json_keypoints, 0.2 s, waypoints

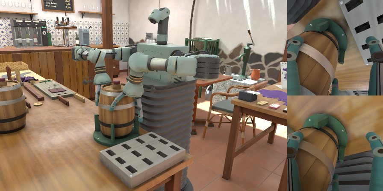R 393 -45 163, -1 25 -97, -86 -49 -12, 142, tips 0 -83 146, 71 41 146, -72 42 146. L 392 172 176, 0 -24 -97, -1 97 -24, 142, tips 0 82 147, 72 -42 146, -73 -42 145. Base. Camera 970 926 545, -63 -72 -30, -76 65 3
{"right": {"points": [393.5, -75.3, 279.3, 462.9, -5.6, 173.1, 322.8, -84.6, 153.3], "thumb": [0.0, -83.3, 145.6], "index": [70.9, 40.8, 146.4], "middle": [-72.3, 41.9, 145.9]}, "left": {"points": [391.6, 200.5, 292.7, 391.2, 250.4, 156.7, 392.1, 93.0, 195.7], "thumb": [0.0, 82.0, 147.0], "index": [72.1, -41.6, 145.7], "middle": [-73.4, -42.4, 145.2]}, "base": [0.0, 0.0, 0.000]}

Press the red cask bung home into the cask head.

{"right": {"points": [393.2, -75.3, 278.7, 463.3, -6.2, 172.5, 322.7, -84.5, 152.5], "thumb": [0.0, -80.6, 146.4], "index": [70.6, 41.3, 146.1], "middle": [-77.3, 31.0, 145.4]}, "left": {"points": [391.6, 202.1, 294.2, 391.8, 248.2, 158.7, 392.0, 96.7, 197.2], "thumb": [0.0, 81.9, 147.0], "index": [63.3, -49.6, 146.8], "middle": [-63.9, -50.2, 146.4]}}
